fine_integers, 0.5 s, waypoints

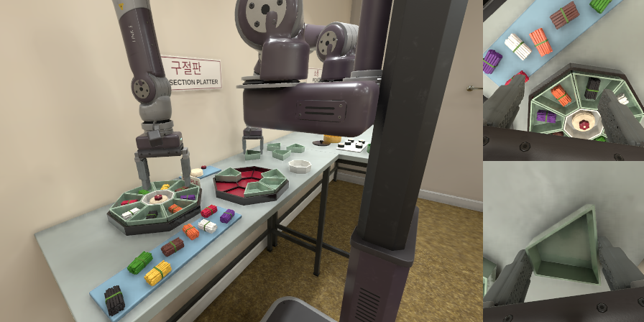R 501 -337 36, 1 0 -100, 85 53 0, 80. L 301 293 150, 0 0 -100, 72 70 0, 91. Base. Camera -167 553 372, 61 -72 -33, -77 -63 -4
50087,-33715,3595,15165,27402,4,7982,30103,29310,14993,-12186,-28928,-39,9069,0,0,0

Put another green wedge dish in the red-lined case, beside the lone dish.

50093,-33587,5665,15165,27403,1,7381,30126,29300,14989,-12188,-28933,-18,9069,-3,19,2
